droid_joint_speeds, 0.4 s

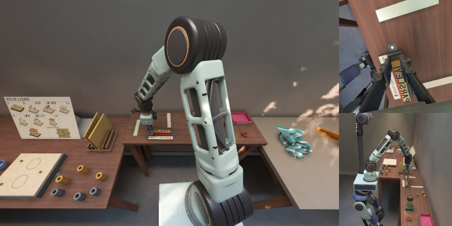R joints -15 33 18 112 -16 37 -43, 421 226 45, 1 0 -100, 100 -7 1, 21. Torso joints 382. Base. Camera -2 130 658, 68 -4 -73, -6 -100 0

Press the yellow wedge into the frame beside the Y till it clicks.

[0.00, -0.04, 0.00, 0.02, 0.00, 0.01, 0.00, 0.75, 0.002, 0.000, 0.000, 0.000]
